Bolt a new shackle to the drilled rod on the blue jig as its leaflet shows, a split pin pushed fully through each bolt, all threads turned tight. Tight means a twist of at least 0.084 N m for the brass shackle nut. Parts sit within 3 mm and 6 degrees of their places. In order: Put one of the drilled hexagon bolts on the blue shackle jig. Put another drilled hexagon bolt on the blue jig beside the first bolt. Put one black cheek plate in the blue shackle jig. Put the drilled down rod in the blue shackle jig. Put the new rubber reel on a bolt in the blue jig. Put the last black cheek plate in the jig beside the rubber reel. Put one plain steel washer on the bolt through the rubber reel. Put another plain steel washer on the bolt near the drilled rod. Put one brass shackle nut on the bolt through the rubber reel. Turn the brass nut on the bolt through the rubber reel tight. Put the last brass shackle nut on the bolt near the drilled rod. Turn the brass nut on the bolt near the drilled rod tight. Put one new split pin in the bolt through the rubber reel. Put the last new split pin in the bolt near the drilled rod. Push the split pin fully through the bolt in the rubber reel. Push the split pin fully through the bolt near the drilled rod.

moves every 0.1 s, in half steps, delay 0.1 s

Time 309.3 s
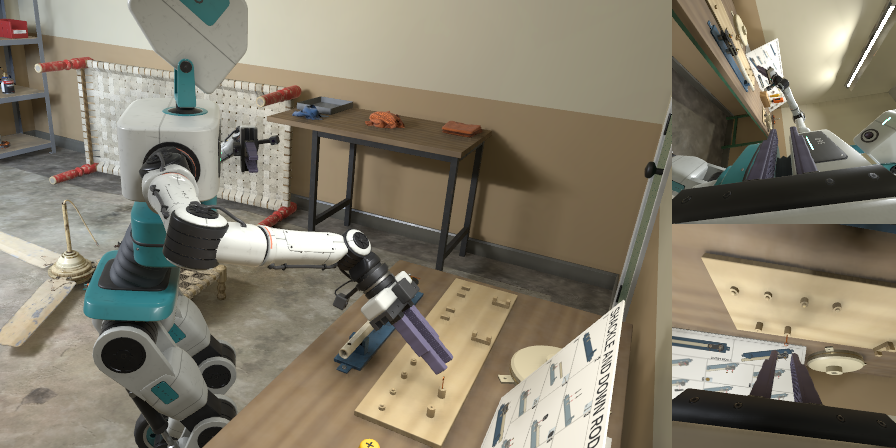C523 R556656470567564463548500588024e449593456 L451616628521500402499400499024e373656687

hold
hold
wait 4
R502512501
R503524499
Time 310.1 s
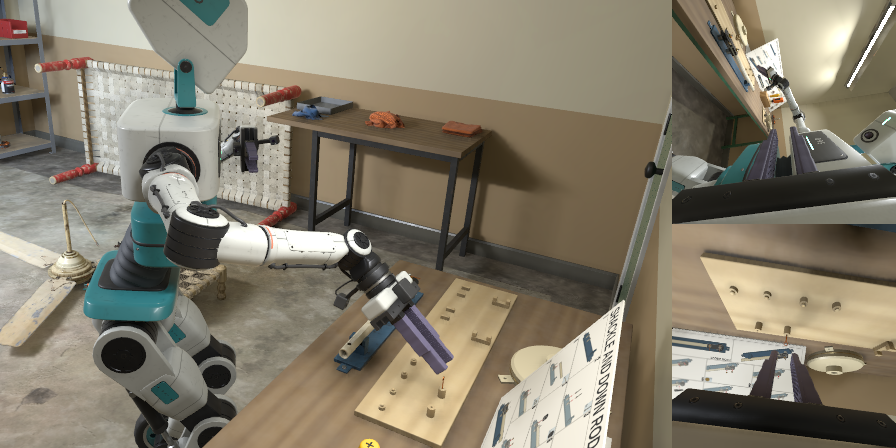C523 R556656470567564463548500588024e450593456 L450616628521500402499400499024e373656687

R503528499
R501526498
R500520500
R500516500
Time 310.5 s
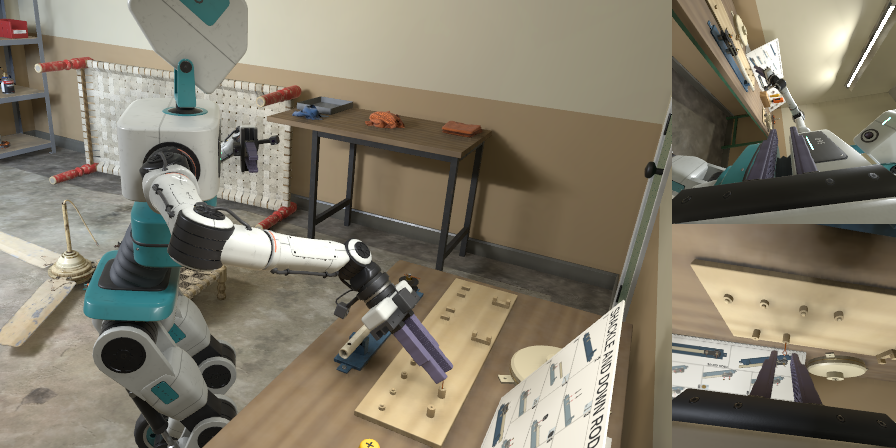C523 R557662470567564463548500588024e451594457 L451616628521500402499400499024e373656687

hold
hold
hold
R500500500500500500476
hold
